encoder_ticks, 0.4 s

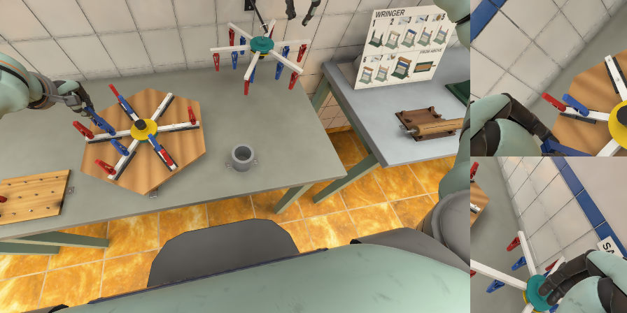R joints 78 69 -47 85 117 -86 24, 581 -265 352, 0 0 -100, 82 57 0, 26, tips 13 20 105, 18 59 105, 3 59 105. L joints 41 66 -25 120 81 -100 81, 494 278 219, 1 0 -100, -100 -1 -1, 1, tips 13 -30 104, 13 -49 105, 6 -38 53. Torso joints 278. Base. Camera 107 -13 587, 46 -11 -88, -19 -98 2
2935,2830,1517,3013,3377,1070,2320,26,13,20,105,18,59,105,3,59,105,2518,2800,1758,3411,2973,912,2965,1,13,-30,104,13,-49,105,6,-38,53,278,0,0,2048

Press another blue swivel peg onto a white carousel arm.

2935,2831,1518,3014,3378,1070,2320,26,13,20,105,18,59,105,3,59,105,2685,2646,1606,3384,2959,769,3153,0,14,-44,99,15,-36,100,6,-38,53,278,0,0,2048
